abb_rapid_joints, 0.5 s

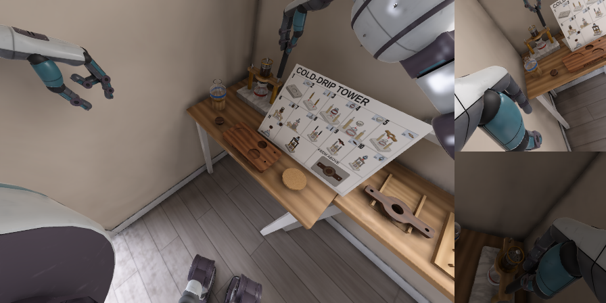R joints 112 20 -61 76 67 -75 11, 908 41 294, 0 0 -100, 78 62 1, 11, tips 22 43 153, 30 71 154, 5 77 155. L joints -6 62 69 136 92 -89 3, 420 479 293, 0 0 -100, -94 35 0, 22, tips 21 -29 154, 22 -87 155, 9 -55 93. Torso joints 377. Base. Camera 220 25 554, 52 19 -83, 35 -94 0
T_ROB_R: MoveAbsJ [112.0,20.0,-61.5,75.6,66.9,-75.2,11.4], vmax, fine, tool0;
T_ROB_R: g_MoveTo 10.7;
T_ROB_R: Set_thumb [22.0,42.8,153.0];
T_ROB_R: Set_index [30.0,70.9,153.9];
T_ROB_R: Set_middle [5.2,76.8,154.7];
T_ROB_L: MoveAbsJ [-5.6,62.1,69.4,135.8,92.2,-88.5,2.6], vmax, fine, tool0;
T_ROB_L: g_MoveTo 21.6;
T_ROB_L: Set_thumb [21.3,-28.8,153.6];
T_ROB_L: Set_index [22.2,-87.0,155.0];
T_ROB_L: Set_middle [9.0,-54.6,93.0];
Set_torso [377.1];
Set_base [0.0,0.0,0.0];

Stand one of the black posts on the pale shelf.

T_ROB_R: MoveAbsJ [111.1,20.2,-61.6,76.1,66.3,-74.6,11.5], vmax, fine, tool0;
T_ROB_R: g_MoveTo 0.0;
T_ROB_R: Set_thumb [20.2,53.1,149.9];
T_ROB_R: Set_index [29.7,67.8,152.9];
T_ROB_R: Set_middle [6.0,68.0,150.9];
T_ROB_L: g_MoveTo 21.2;
T_ROB_L: Set_thumb [21.9,-29.0,153.6];
T_ROB_L: Set_index [22.9,-86.5,155.0];
T_ROB_L: Set_middle [9.0,-54.7,93.2];
Set_base [0.0,-0.1,0.0];
